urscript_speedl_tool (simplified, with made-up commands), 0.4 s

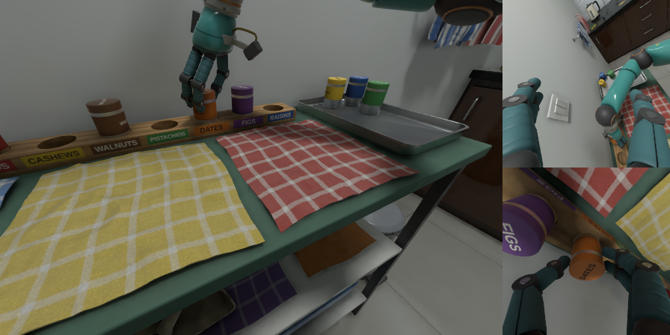R -94 103 410, -31 94 13, -37 1 -93, 46, tips 0 -32 145, 12 30 146, -12 31 147. L -18 -323 310, 67 43 61, 27 62 -74, 126, tips 0 75 145, 12 -74 147, -12 -74 147. Base. Head -26 34. Camera 176, 0 55 83, 100 0 0

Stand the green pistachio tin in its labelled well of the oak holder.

right: speedl(in_tool([0.000, 0.000, 0.000, 0.00, 0.00, 0.00]), a=5)
right: rq_move(126)
right: set_thumb([0.000, -0.018, 0.000])
right: set_index([0.000, 0.019, 0.000])
right: set_middle([0.000, 0.018, 0.000])
left: speedl(in_tool([0.000, 0.000, 0.000, 0.00, 0.00, 0.00]), a=5)
left: rq_move(0)
left: set_thumb([0.000, 0.000, 0.000])
left: set_index([0.000, 0.000, 0.000])
left: set_middle([0.000, 0.000, 0.000])
set_base([0.000, 0.000, 0.000])
set_head([0.00, 0.00])
